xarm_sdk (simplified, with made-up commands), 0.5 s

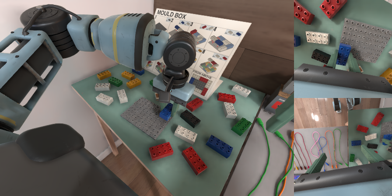R 417 -115 209, 0 0 -100, 0 100 0, 110. L 482 146 46, -1 1 -100, 5 100 1, 31. Base. Head 35 44. Camera 209 47 375, 59 41 -69, 57 -82 0
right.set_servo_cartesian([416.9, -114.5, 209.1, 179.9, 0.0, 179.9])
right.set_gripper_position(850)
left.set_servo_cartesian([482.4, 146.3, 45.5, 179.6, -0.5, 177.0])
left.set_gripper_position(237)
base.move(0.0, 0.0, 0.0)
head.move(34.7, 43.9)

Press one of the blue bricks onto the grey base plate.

right.set_servo_cartesian([416.8, -114.6, 209.1, 179.9, 0.0, 179.9])
left.set_servo_cartesian([479.4, 145.7, 38.4, 180.0, -0.4, 176.8])
left.set_gripper_position(0)
base.move(-0.1, 0.1, 0.0)
